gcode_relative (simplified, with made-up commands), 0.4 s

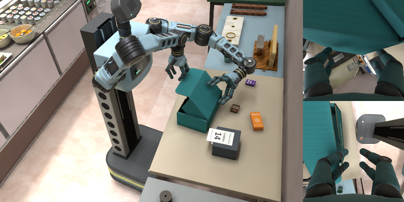R 302 34 1006, -4 -1 -100, -100 -2 4, 25, tips 18 -19 130, 19 22 131, -19 23 131, -19 -19 130. L 502 53 941, -46 -84 -28, 51 1 -86, 102, tips 17 61 130, 19 -58 131, -19 -58 131, -19 58 131. Base. Camera 800 -978 1937, -40 60 -70, 88 47 -10

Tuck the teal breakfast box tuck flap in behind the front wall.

T1 G91 G1 X11.3 Y0.8 Z-52.5 A0.0 B2.8 C0.0 S34.3
T1 M100 (thumb) 0.8 -1.4 0.0
T1 M100 (index) 0.0 -0.8 -0.9
T1 M100 (ring) 0.0 -1.4 0.4
T2 G91 G1 X-5.9 Y-0.9 Z-1.9 A1.8 B-6.3 C-2.4 S95.9
T2 M100 (thumb) 0.2 -1.3 0.3
